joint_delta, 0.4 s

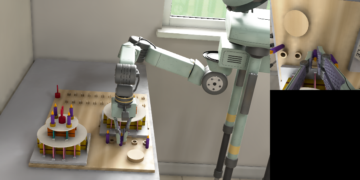R joints -1 106 -84 98 -74 94 -7, 544 397 851, 0 0 -100, 96 29 0, 10. Torso joints 545. Camera 336 1499 1570, 14 -89 -43, -98 -19 7

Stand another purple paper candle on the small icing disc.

R500512513491513513496499
